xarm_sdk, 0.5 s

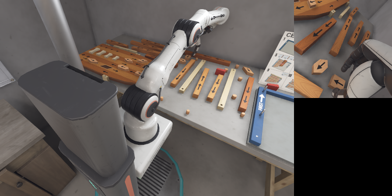R 752 56 916, 1 0 -100, -5 100 0, 31, tips 21 30 176, 21 103 178, 9 62 106, -14 57 93, -31 55 84. Base. Camera -258 -247 1409, 60 40 -69, 55 -84 -1
arm.set_servo_cartesian([752.5, 55.6, 915.7, -180.0, 0.4, -177.4])
arm.set_gripper_position(194)
arm.move_thumb(21.3, 29.8, 176.3)
arm.move_index(21.2, 102.7, 178.1)
arm.move_middle(9.3, 61.8, 105.5)
arm.move_ring(-13.7, 57.5, 93.2)
arm.move_little(-30.6, 55.5, 84.2)
base.move(0.0, 0.0, 0.0)

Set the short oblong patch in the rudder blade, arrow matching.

arm.set_servo_cartesian([750.2, 56.1, 890.5, -180.0, 0.4, -177.3])
arm.set_gripper_position(132)
arm.move_thumb(21.3, 35.9, 176.3)
arm.move_index(21.4, 93.0, 178.2)
arm.move_middle(9.2, 61.9, 105.8)
arm.move_ring(-13.8, 57.5, 93.0)
arm.move_little(-30.1, 55.6, 84.0)
base.move(0.0, -0.2, 0.0)
